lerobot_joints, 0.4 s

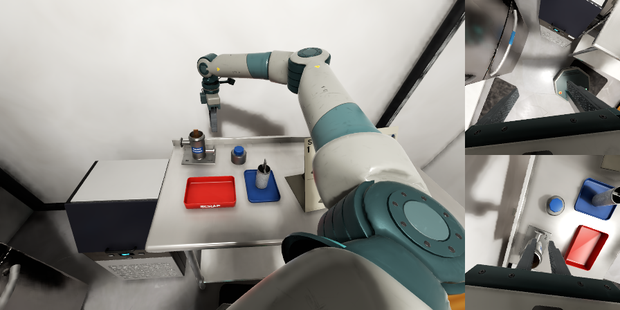R joints 98 48 -106 73 -80 82 -40, 687 -394 1131, 0 0 -100, -90 43 0, 32. L joints -10 118 24 140 -66 77 -125, 351 396 1255, 5 2 -100, -3 -100 -2, 128. Torso joints 860. Base. Head -40 44. Camera 102 -13 1595, 56 -48 -68, -64 -77 1
{"right_j1.pos": 98.4, "right_j2.pos": 47.8, "right_j3.pos": -106.1, "right_j4.pos": 73.3, "right_j5.pos": -80.2, "right_j6.pos": 81.9, "right_j7.pos": -40.3, "right_grip.pos": 25, "left_j1.pos": -10.4, "left_j2.pos": 118.3, "left_j3.pos": 24.3, "left_j4.pos": 140.3, "left_j5.pos": -66.3, "left_j6.pos": 76.8, "left_j7.pos": -125.2, "left_grip.pos": 100, "t1.pos": 860.0, "forward.pos": 0.0, "left.pos": 0.0, "turn_left.pos": 0.0, "pan.pos": -39.6, "tilt.pos": 43.8}

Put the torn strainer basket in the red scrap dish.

{"right_j1.pos": 97.8, "right_j2.pos": 37.1, "right_j3.pos": -104.6, "right_j4.pos": 60.6, "right_j5.pos": -78.1, "right_j6.pos": 84.2, "right_j7.pos": -30.6, "right_grip.pos": 25, "left_j1.pos": -10.2, "left_j2.pos": 118.3, "left_j3.pos": 24.3, "left_j4.pos": 140.3, "left_j5.pos": -66.2, "left_j6.pos": 76.9, "left_j7.pos": -125.0, "left_grip.pos": 100, "t1.pos": 859.9, "forward.pos": -0.1, "left.pos": 0.0, "turn_left.pos": 0.0, "pan.pos": -39.5, "tilt.pos": 43.8}
